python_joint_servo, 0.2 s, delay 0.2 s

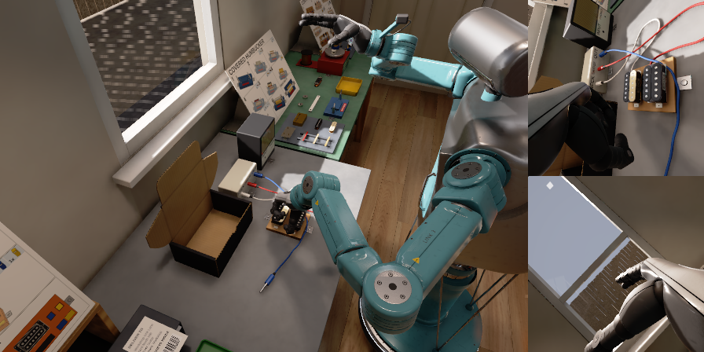R joints 96 11 -56 121 3 -85 146, 523 62 1296, 53 84 12, 83 -54 16, 96, tips 15 -12 123, 21 106 124, 4 106 125. L joints 67 76 -61 127 55 -66 12, 485 329 864, 11 34 -93, -81 58 12, 15, tips 17 -26 107, 17 -68 107, 6 -44 74. Torso joints 211. Base. Camera 230 875 1619, 35 -64 -69, -88 -47 -2
right.servo_j([1.678, 0.188, -0.973, 2.107, 0.044, -1.483, 2.541])
right.gripper.move(0.096)
right.move_thumb(0.015, -0.012, 0.123)
right.move_index(0.021, 0.106, 0.124)
right.move_middle(0.004, 0.106, 0.125)
left.servo_j([1.178, 1.322, -1.063, 2.225, 0.960, -1.144, 0.203])
left.gripper.move(0.015)
left.move_thumb(0.017, -0.026, 0.107)
left.move_index(0.017, -0.068, 0.107)
left.move_middle(0.006, -0.044, 0.074)
torso.move(0.211)
base.move(0.000, 0.000, 0.000)

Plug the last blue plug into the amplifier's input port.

right.servo_j([1.678, 0.188, -0.973, 2.107, 0.044, -1.484, 2.541])
left.servo_j([1.080, 1.533, -1.057, 2.207, 0.860, -1.010, 0.439])
left.move_thumb(0.017, -0.026, 0.106)
left.move_index(0.017, -0.068, 0.108)
